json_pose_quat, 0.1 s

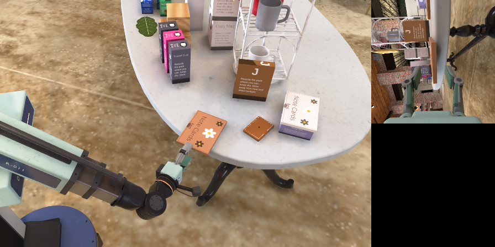R 622 4 13, 64 76 -9, -6 -7 -100, 55. Base. Camera 474 -583 834, 15 65 -74, 98 -22 1
{"arm": {"position": [0.622, 0.004, 0.013], "rotation": [0.633, -0.694, 0.255, -0.231], "gripper": 0.055}, "base": [0.000, 0.000, 0.000]}

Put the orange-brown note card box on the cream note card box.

{"arm": {"position": [0.622, 0.004, 0.006], "rotation": [0.663, -0.665, 0.243, -0.243]}}
